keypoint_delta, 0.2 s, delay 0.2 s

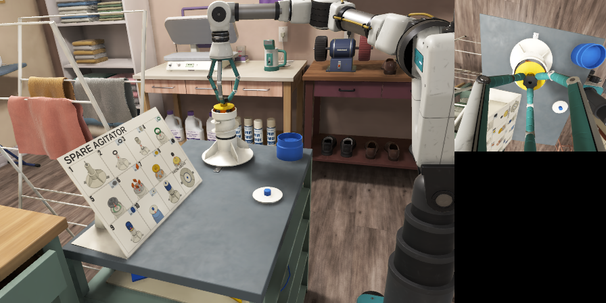R -37 349 1255, -2 100 0, 77 2 -64, 24, tips 0 -18 198, 16 10 199, -17 9 199. Base. Camera 586, -3 41 91, 100 7 0

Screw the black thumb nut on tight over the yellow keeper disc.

R500499500539500501460499500t500522492i472484487m527484488 B500500500
